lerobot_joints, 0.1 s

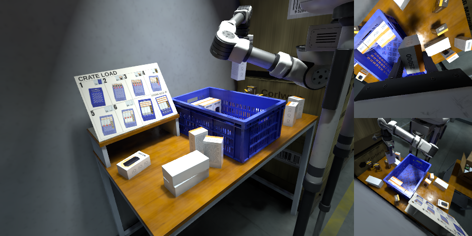R joints -52 109 60 113 64 106 -49, 624 -67 1193, 7 0 -100, -36 -93 -3, 47. Torso joints 674. Base. Camera -55 861 1327, 76 -53 -39, -60 -80 -9
{"j1.pos": -51.6, "j2.pos": 109.0, "j3.pos": 59.9, "j4.pos": 113.2, "j5.pos": 63.5, "j6.pos": 106.5, "j7.pos": -49.0, "grip.pos": 43, "t1.pos": 673.8, "forward.pos": 0.0, "left.pos": 0.0, "turn_left.pos": 0.0}

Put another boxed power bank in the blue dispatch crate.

{"j1.pos": -60.5, "j2.pos": 108.9, "j3.pos": 60.5, "j4.pos": 111.7, "j5.pos": 64.7, "j6.pos": 106.1, "j7.pos": -25.8, "grip.pos": 38, "t1.pos": 674.1, "forward.pos": -0.1, "left.pos": 0.0, "turn_left.pos": 0.0}
